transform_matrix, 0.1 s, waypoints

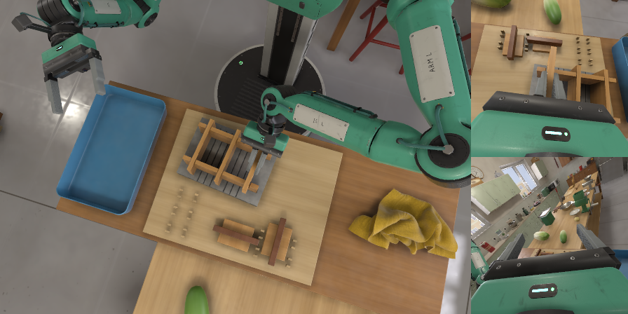R 605 -248 405, 76 65 -7, 58 -72 -38, 110. L 528 133 158, 72 3 -70, 5 -100 0, 11. Camera 700 180 1051, -19 -11 -97, -45 90 -2
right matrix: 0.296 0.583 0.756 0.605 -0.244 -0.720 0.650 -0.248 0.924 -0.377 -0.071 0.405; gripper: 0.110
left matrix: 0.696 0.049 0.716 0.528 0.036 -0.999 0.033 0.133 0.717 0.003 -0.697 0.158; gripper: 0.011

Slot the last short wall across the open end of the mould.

right matrix: 0.295 0.584 0.756 0.605 -0.243 -0.720 0.650 -0.248 0.924 -0.376 -0.070 0.404
left matrix: 0.696 0.049 0.716 0.528 0.037 -0.999 0.033 0.134 0.717 0.003 -0.697 0.131; gripper: 0.000
